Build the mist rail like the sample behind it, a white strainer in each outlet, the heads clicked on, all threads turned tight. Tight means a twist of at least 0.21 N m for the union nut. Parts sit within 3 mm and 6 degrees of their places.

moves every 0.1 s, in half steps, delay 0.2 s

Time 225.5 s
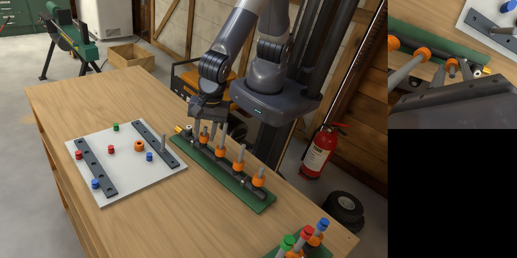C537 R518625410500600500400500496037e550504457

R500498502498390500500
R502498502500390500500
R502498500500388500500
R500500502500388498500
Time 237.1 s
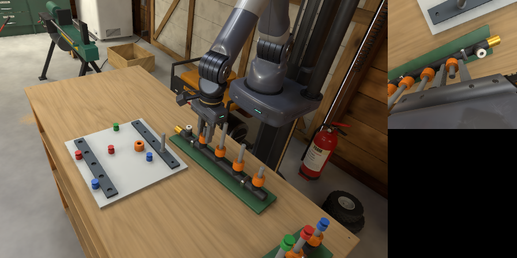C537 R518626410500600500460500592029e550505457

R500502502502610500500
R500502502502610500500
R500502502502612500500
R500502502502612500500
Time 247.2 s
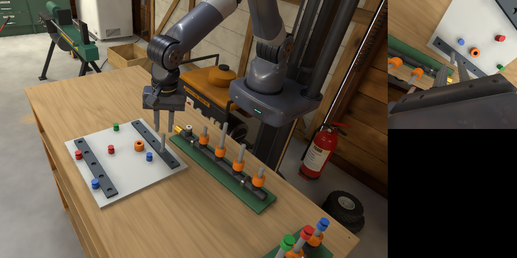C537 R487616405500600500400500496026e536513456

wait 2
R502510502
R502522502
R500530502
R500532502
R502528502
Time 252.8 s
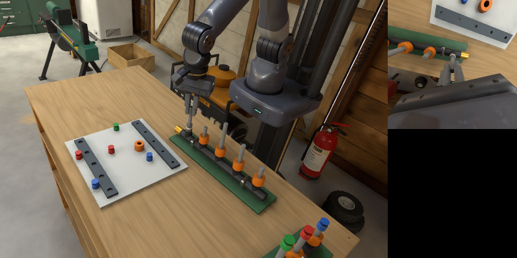C537 R506613423500600499405500531011e550499469

hold
hold
hold
R500498500500500500515
hold
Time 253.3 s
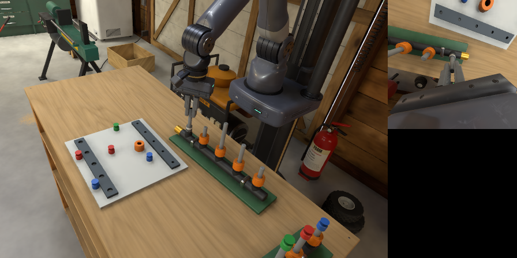C537 R506614423500600499405500531011e549499469

R500500502
hold
R502496502
R502482502
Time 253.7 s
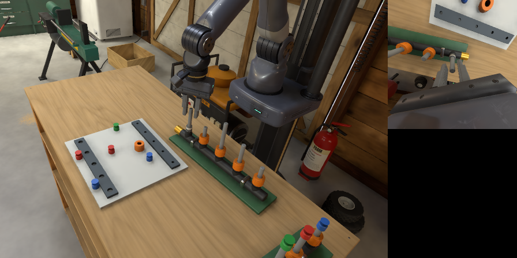C537 R505614423500600500405500531026e549499469

R500464502500498500500
R498454502500484500500
R492452499500466498500
R479464493500454498500
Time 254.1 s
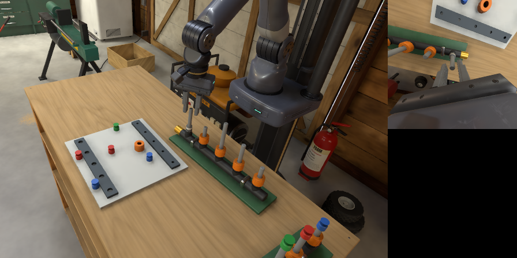C537 R505609423500600500404500529026e552497472

R465480487500448500500
R458498484500444500500
R458512484500444500520
R458520484500444500500
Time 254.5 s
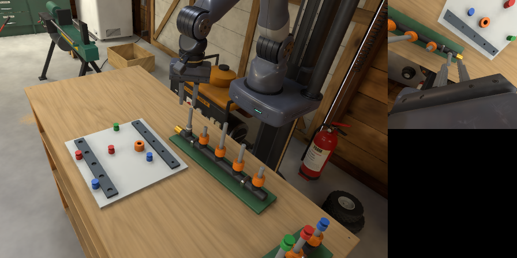C537 R500602421500600500400500494026e549498471

R458524484500444500500
R461526487498444500500
R461528487498444500500
R463528487500444500500
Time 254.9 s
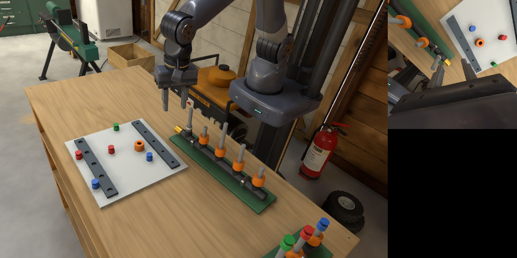C537 R491607417501600500411501454046e542504465

R463530487500442500500
R465530487498444502500
R465532487498444502500
R465532487500444500500
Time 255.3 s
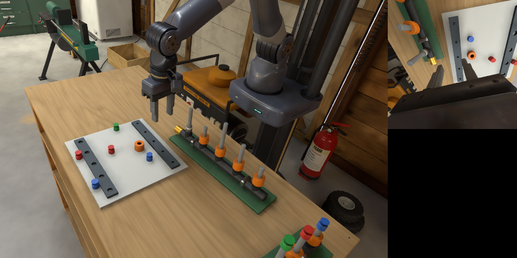C537 R482613414501600500439501421046e535511461

R465532487500444500500
R467534487498444500500
R469534490498446500500
R473530492500456500500
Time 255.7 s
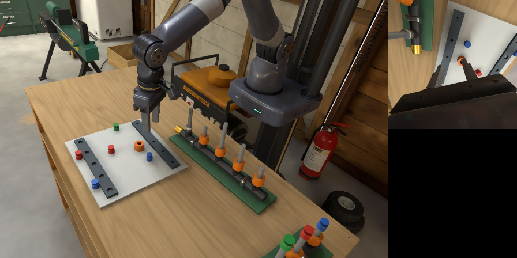C537 R475621411500600500477500403046e528519457

R479526493500468502500
R485520494500482502500
R488514496
R494506499
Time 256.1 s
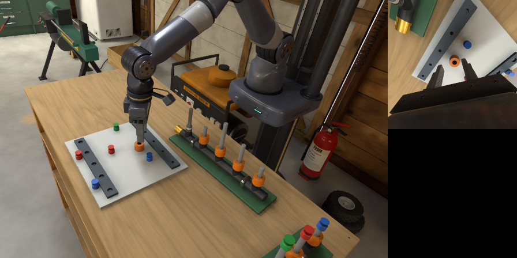C537 R469628408500600500507500400046e524525454

hold
hold
hold
hold
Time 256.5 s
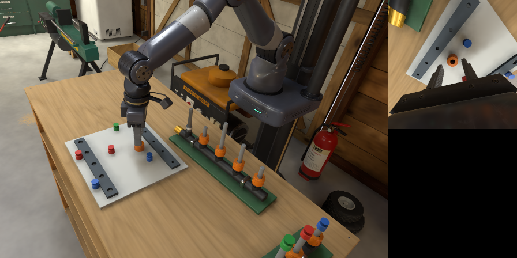C537 R468629408500600500508500400046e523526454

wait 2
R502508500
R502518500
R502524502
R502526502
R500524502
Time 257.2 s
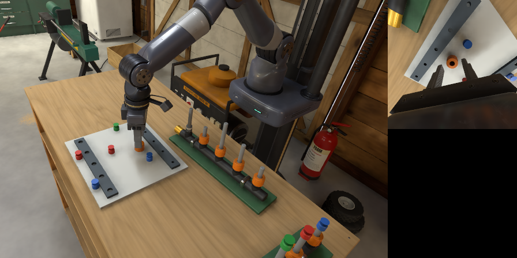C537 R468632408500600501508501400046e522528453

R500518502
R502510502
R502504502
hold
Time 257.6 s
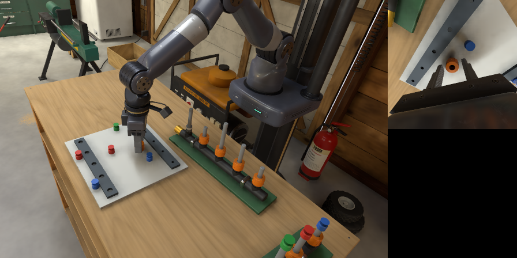C537 R468637408500600501507501400046e521530452

R500500502498500500460
R500500502498500500460
R502498502500500500460
R502498500500500500467
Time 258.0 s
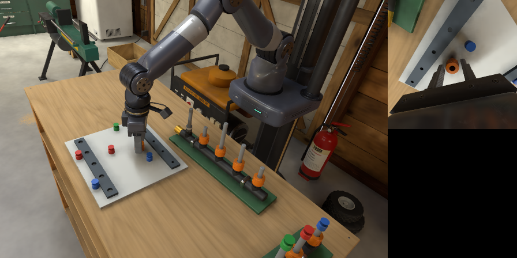C537 R468637408500600500507500400033e521530452

hold
hold
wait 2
R500488502500492500500
R502478502500484500500
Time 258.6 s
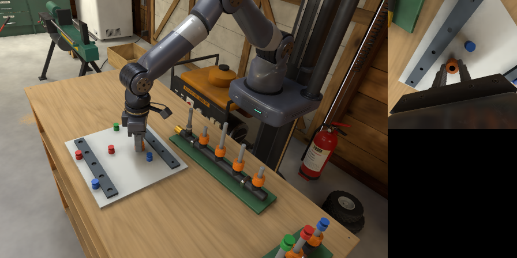C537 R468637408500600500507500400029e521530452

R504474503500472500500
R506474503500460500500
R507472505500450500500
R509472505500444500500
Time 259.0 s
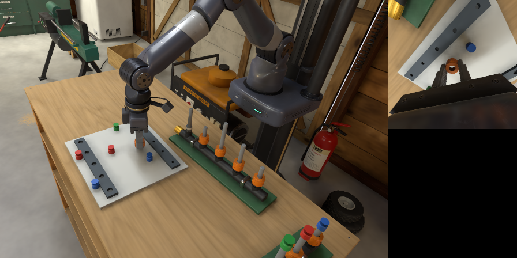C537 R468632408500600500528500404029e522527453

R513472506500442500500
R515472508500442500500
R517474508500442498500
R517474508500442498500
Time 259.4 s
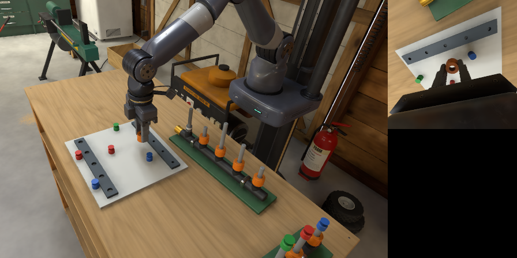C537 R471627409500600500565500424029e525522455

R517476508500444500500
R517474510500442500500
R519476511500442500500
R521476509500442500500
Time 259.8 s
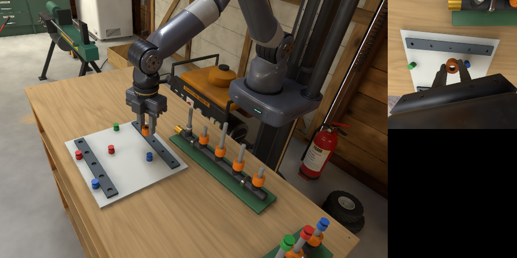C537 R475621410500600500591500459029e529518457

R521476509500442500500
R521478511500442498500
R521478511498442498500
R521478509498442500500
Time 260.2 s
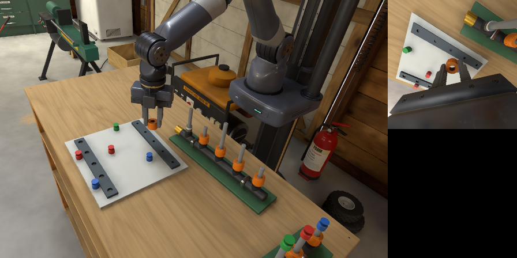C537 R479617412500600501600500502029e532513459

R523478509500442500500
R523480511500444500500
R523480511500442500500
R523480511500442500500
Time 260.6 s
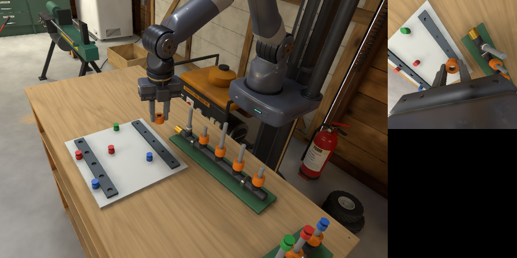C537 R483612414500600500590500544029e536509462

R523480511500442500500
R523482511500442500500
R523482511500442498500
R523482511500442498500
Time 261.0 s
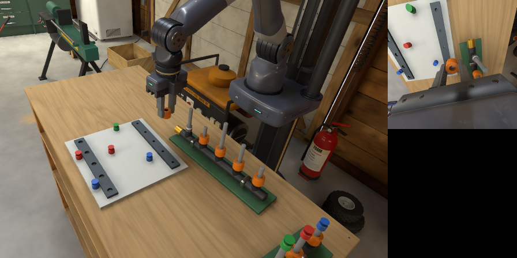C537 R488609416500600500562500578029e541505465

R525482511498442500500
R525482511498442500500
R525484511500442500500
R525486511500442500500
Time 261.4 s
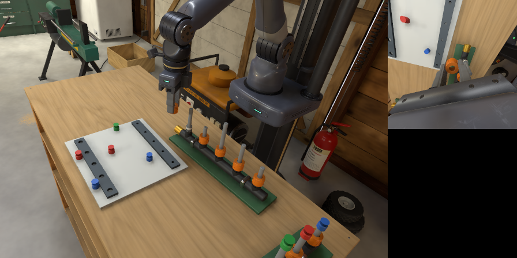C537 R493605418500600500522500597029e545501468

R525486511500444500500
R527486512500444500500
R527488512500442498500
R527490512500444498500
